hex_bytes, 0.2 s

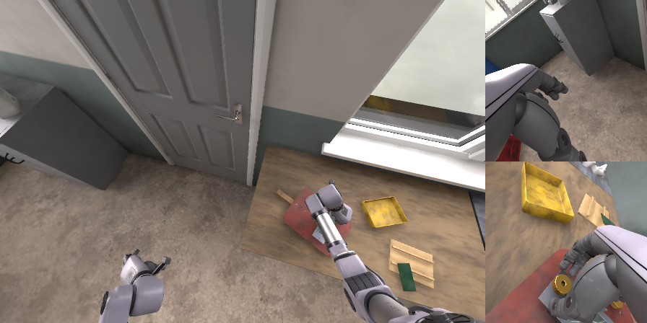R 438 892 179, 0 100 1, 90 1 -43, 41, tips 15 18 124, 23 75 126, 5 75 125, -11 40 66, -27 38 59. L -349 773 -18, -5 99 12, 92 9 -39, 96, tips 15 12 123, 26 -105 124, 5 -106 125, -16 -106 122, -40 -102 103. Base. Head -15 63. Camera 952, 0 89 45, 100 0 0

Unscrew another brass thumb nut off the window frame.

80280A8037FE7ECCFD908800800800800800800800800800800800800800800800800800800800800800000800800800800800800800800800800800800800800800800800800800800
